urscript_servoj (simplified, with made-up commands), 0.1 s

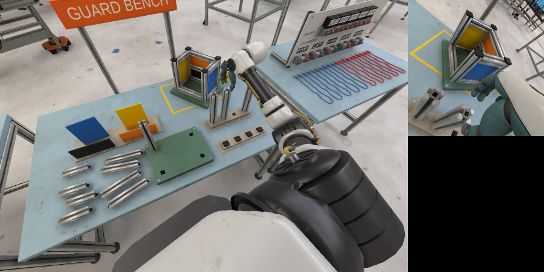R joints 22 46 90 40 -75 9, 517 -510 264, 0 1 -100, 99 -17 0, 49, tips 15 15 124, 23 79 126, 6 79 126, -9 40 66, -21 39 60. Torso joints 455. Base. Head -35 55. Camera 51 -48 766, 47 -33 -82, -57 -82 0
servoj([0.3826, 0.7991, 1.5623, 0.6976, -1.3078, 0.1555])
rq_move(126)
set_thumb([0.015, 0.015, 0.124])
set_index([0.023, 0.079, 0.126])
set_middle([0.006, 0.079, 0.126])
set_ring([-0.009, 0.040, 0.066])
set_little([-0.021, 0.039, 0.060])
set_torso([0.455])
set_base([0.000, 0.000, 0.0000])
set_head([-0.6093, 0.9587])

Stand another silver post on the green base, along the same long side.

servoj([0.3822, 0.8025, 1.5580, 0.6992, -1.3063, 0.1532])
set_middle([0.006, 0.078, 0.126])
set_ring([-0.009, 0.040, 0.065])
set_little([-0.021, 0.039, 0.059])
set_base([0.000, 0.000, 0.0003])
set_head([-0.6083, 0.9586])
